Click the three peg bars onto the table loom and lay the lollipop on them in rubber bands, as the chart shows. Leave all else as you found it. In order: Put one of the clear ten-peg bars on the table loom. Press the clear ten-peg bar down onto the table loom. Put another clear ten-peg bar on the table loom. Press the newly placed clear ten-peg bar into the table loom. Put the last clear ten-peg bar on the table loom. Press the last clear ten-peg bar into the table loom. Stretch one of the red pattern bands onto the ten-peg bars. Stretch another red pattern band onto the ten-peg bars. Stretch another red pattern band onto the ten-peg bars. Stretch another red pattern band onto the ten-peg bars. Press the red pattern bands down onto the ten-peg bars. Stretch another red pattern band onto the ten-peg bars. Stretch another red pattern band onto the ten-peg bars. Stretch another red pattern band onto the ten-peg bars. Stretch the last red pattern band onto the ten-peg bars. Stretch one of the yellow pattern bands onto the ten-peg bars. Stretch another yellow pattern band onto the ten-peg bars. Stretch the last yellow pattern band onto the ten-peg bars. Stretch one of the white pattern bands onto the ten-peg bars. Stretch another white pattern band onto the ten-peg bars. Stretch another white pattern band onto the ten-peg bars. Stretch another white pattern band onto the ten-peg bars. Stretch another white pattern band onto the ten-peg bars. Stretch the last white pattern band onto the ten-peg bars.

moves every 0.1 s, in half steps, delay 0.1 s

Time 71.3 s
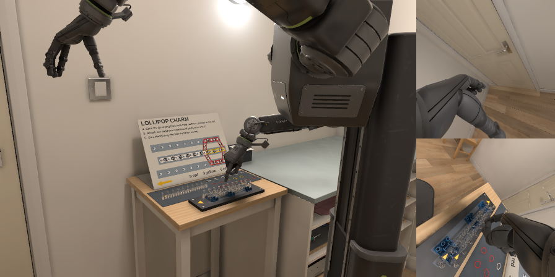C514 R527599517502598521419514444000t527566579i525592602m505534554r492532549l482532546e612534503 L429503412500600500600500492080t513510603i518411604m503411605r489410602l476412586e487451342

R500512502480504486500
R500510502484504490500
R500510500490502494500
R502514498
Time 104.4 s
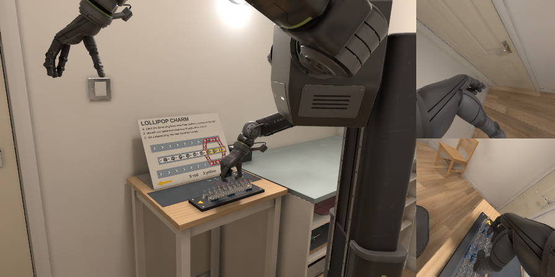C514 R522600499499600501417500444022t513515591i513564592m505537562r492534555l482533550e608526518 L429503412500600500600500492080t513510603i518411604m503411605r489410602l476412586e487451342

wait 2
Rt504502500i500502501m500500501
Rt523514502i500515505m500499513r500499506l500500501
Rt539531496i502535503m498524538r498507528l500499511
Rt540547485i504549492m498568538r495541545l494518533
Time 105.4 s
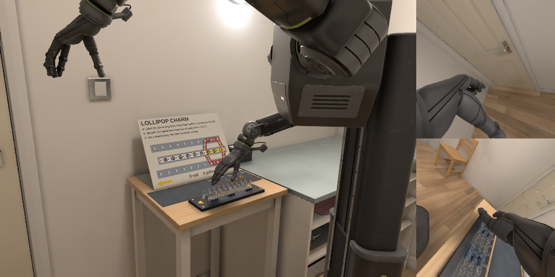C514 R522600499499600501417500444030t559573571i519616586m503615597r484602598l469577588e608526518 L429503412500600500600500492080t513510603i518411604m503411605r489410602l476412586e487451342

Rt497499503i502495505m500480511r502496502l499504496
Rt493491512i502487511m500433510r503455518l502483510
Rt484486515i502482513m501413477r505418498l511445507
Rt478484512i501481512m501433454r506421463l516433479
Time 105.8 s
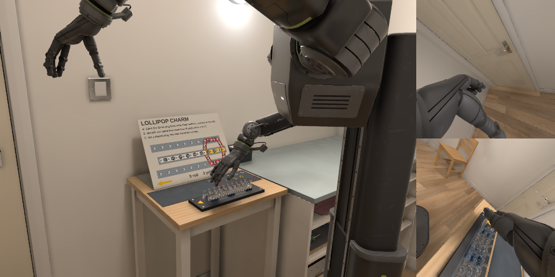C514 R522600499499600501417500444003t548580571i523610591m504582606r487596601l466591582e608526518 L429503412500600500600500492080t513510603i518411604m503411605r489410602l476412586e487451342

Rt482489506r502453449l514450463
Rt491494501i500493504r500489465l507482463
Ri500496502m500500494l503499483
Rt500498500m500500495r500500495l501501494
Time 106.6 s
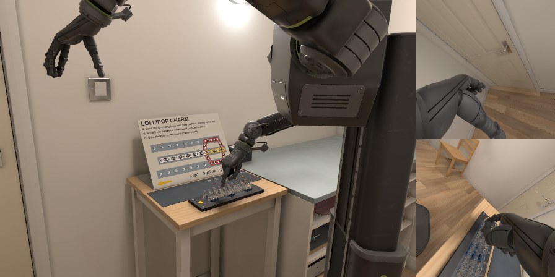C514 R523599499499600503417501444000t528566579i524592602m505533554r492531550l482531546e608525518 L429503412500600500600500492080t513510603i518411604m503411605r489410602l476412586e487451342

R578496531532496503500e573486409
R583496533532496501500e570486399
R570502529528496502500e554496397
R556508525524498502500e539504407
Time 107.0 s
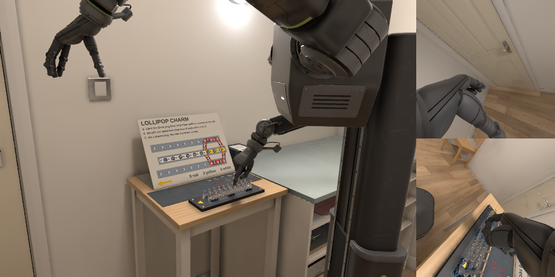C514 R535599505497598520418509443000t527565579i524592602m505533554r492531549l482531546e619522505 L429503412500600500600500492080t513510603i518411604m503411605r489410602l476412586e487451342

R538518517518498500500e519518424
R522532514e503532440
R508540510e491540454
R500540506e485540466
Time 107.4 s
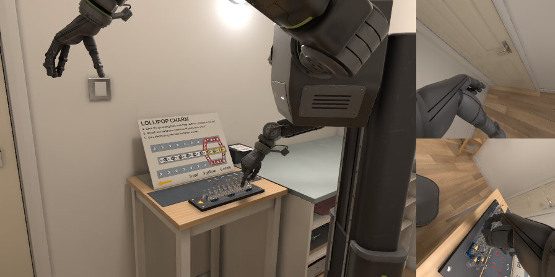C514 R541602509496596529419514443000t527565579i524592602m505533554r492531549l482531546e624524492 L429503412500600500600500492080t513510603i518411604m503411605r489410602l476412586e487451342

R498532504e486532478
R498520504e490520490
R496510506e494510500
hold
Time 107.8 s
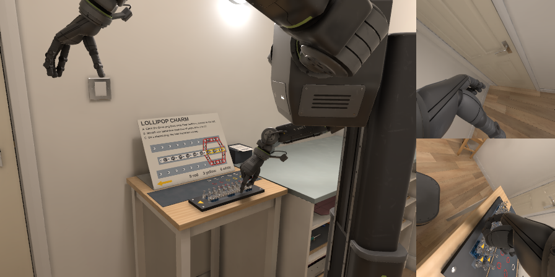C514 R541608510497596529419514443000t527565579i524592602m505533554r492531549l482531546e622530487 L429503412500600500600500492080t513510603i518411604m503411605r489410602l476412586e487451342

R496500506
hold
R498498504
R498498504
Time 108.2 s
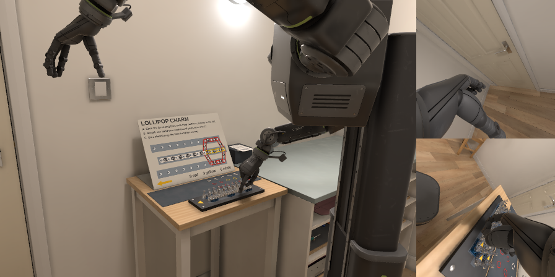C514 R540608511497596529419514443000t527565579i524592602m505533554r492531549l482531546e621531488 L429503412500600500600500492080t513510603i518411604m503411605r489410602l476412586e487451342

R500500504
R502500504e498506492
R504500504e500506488
R506500504
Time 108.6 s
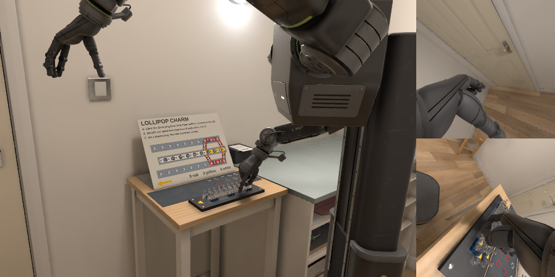C514 R540608512497596529419514443000t527565579i524592602m505533554r492531549l482531546e620531489 L429503412500600500600500492080t513510603i518411604m503411605r489410602l476412586e487451342

hold
R506500502
R508500502
R508500504
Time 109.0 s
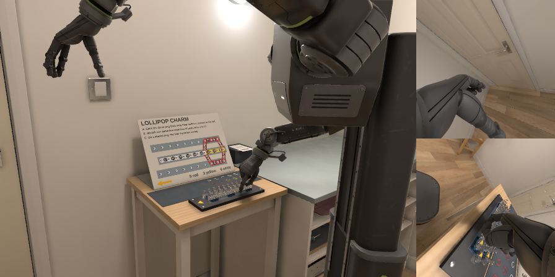C514 R540608512497596529419514443000t527565579i524592602m505533554r492531549l482531546e620531487 L429503412500600500600500492080t513510603i518411604m503411605r489410602l476412586e487451342

R508498502
R508498498
R508498494
R508496490
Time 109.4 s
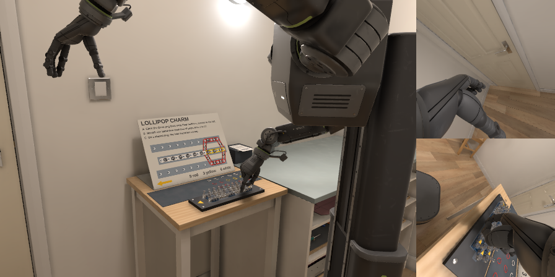C514 R541608512497596529419514443000t527565579i524592602m505533554r492531549l482531546e621531487 L429503412500600500600500492080t513510603i518411604m503411605r489410602l476412586e487451342

R508488490
R506474490
R506462492
R504454492
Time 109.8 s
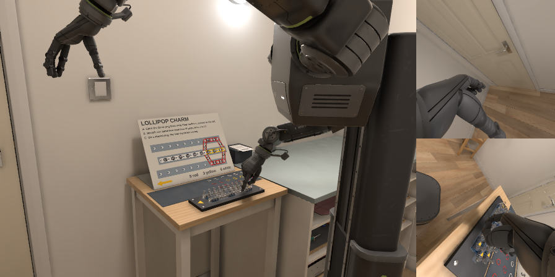C514 R542605511497596529419514443000t527565579i524592602m505533554r492531549l482531546e622529486 L429503412500600500600500492080t513510603i518411604m503411605r489410602l476412586e487451342

R498456494
R486466494
R468476495
R452486495
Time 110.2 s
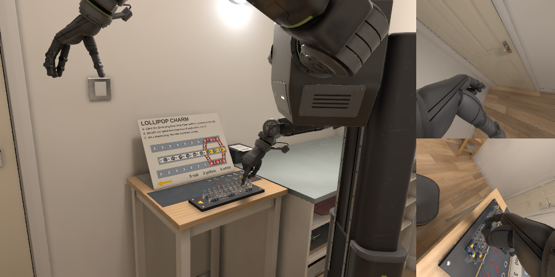C514 R541599510497596529419514443000t527565579i524592602m505533554r492531549l482531546e624527485 L429503412500600500600500492080t513510603i518411604m503411605r489410602l476412586e487451342

R448490493
R456494495
R472496496
hold
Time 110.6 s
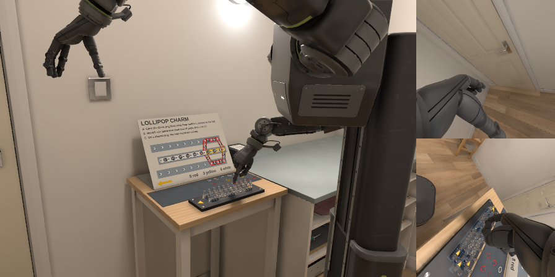C514 R533597509497596529419514443000t527565579i524592602m505533554r492531549l482531546e619533487 L429503412500600500600500492080t513510603i518411604m503411605r489410602l476412586e487451342

hold
hold
hold
hold
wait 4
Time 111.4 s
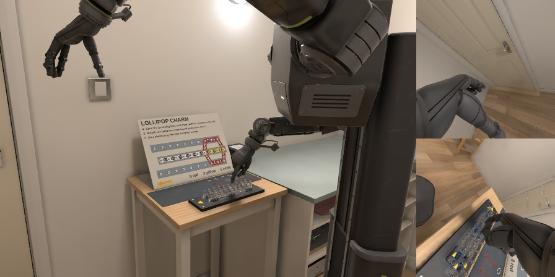C514 R532597509497596529419514443000t527565579i524592602m505533554r492531549l482531546e618534487 L429503412500600500600500492080t513510603i518411604m503411605r489410602l476412586e487451342

R502502498498502500500
R500504498494502496500
R500510500486504490500
R500514502478504486500
R500516504476504484500
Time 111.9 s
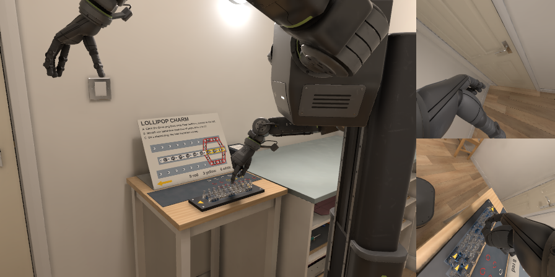C514 R532598509499597526418514444000t527565579i524592602m505533554r492531549l482531546e617535488 L429503412500600500600500492080t513510603i518411604m503411605r489410602l476412586e487451342

R500518504476504484500
R500514502480504486500
R500512502484502488500
R500510500
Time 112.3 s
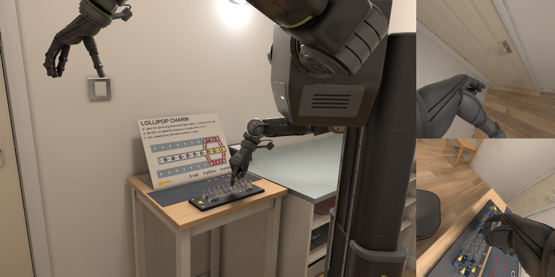C514 R532601509508599512418514444000t527565579i524592602m505533554r492531549l482531546e613537494 L429503412500600500600500492080t513510603i518411604m503411605r489410602l476412586e487451342

R500512500
R502518498
R504522498
R502522498
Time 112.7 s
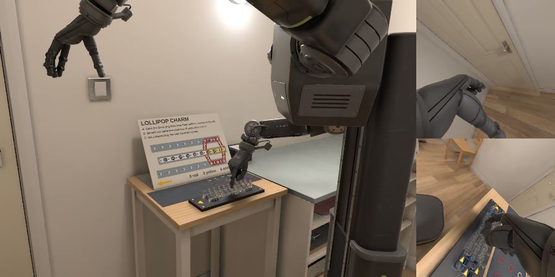C514 R532604509511599508419514444000t527565579i524592602m505533554r492531549l482531546e611539496 L429503412500600500600500492080t513510603i518411604m503411605r489410602l476412586e487451342

R502518498
hold
hold
hold
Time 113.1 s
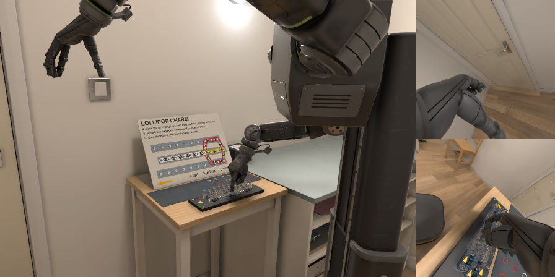C514 R532607509511599508419514444000t527565579i524592602m505533554r492531549l482531546e611540495 L429503412500600500600500492080t513510603i518411604m503411605r489410602l476412586e487451342

R502500500
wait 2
R500504500
R500510498
R502516498
R502520498
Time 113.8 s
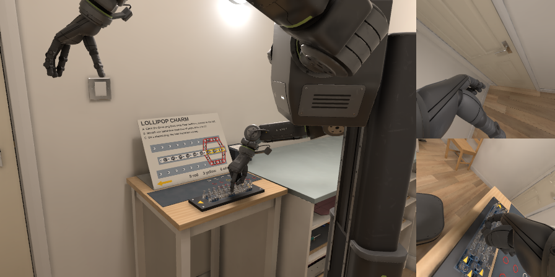C514 R532607509511599508419514444000t527565579i524592602m505533554r492531549l482531546e610540495 L429503412500600500600500492080t513510603i518411604m503411605r489410602l476412586e487451342

R502526500
R502528500
Ri500499501
hold
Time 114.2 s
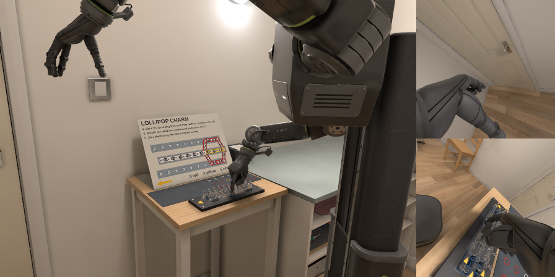C514 R532608509508599506418510443000t527565579i524591602m505533554r492531549l482531546e610540495 L429502412500600500600500492080t513510603i518411604m503411605r489410602l476412586e487451342

Ri500499501
Ri500500501
hold
Ri500501500
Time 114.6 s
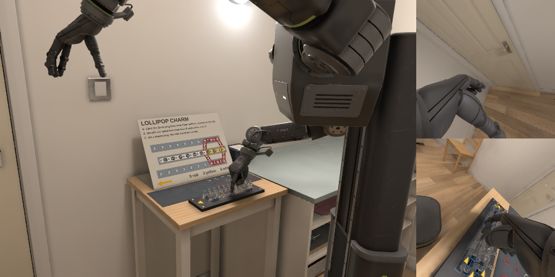C514 R532608509507600505418508443000t527565579i524591602m505533554r492531549l482531546e610540495 L429502412500600500600500492080t513510603i518411604m503411605r489410602l476412586e487451342

R502520498
R500512498i500502499
R500502498i500501500
R500494498
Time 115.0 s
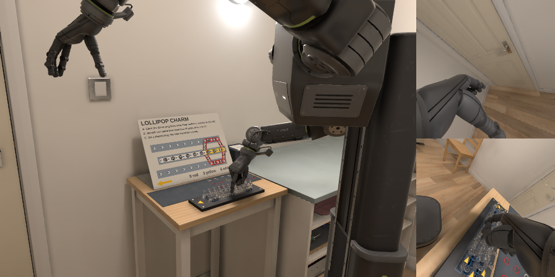C514 R532608509507600505418509443000t527565579i524592602m505533554r492531549l482531546e610540495 L429503412500600500600500492080t513510603i518411604m503411605r489410602l476412586e487451342

R502486498
R502478500i501502499
R502470500i500501499
R502462500i500502499
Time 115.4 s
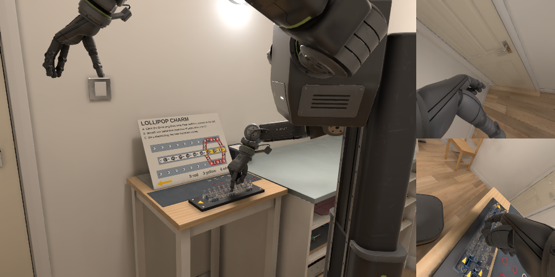C514 R532606509511599508419513443000t527565579i525593602m505533554r492531549l482531546e611540495 L428503412500600500600500492080t513510603i518411604m503411605r489410602l476412586e487451342

R502460498i500501500
R502466498i500499500
R502478498
hold
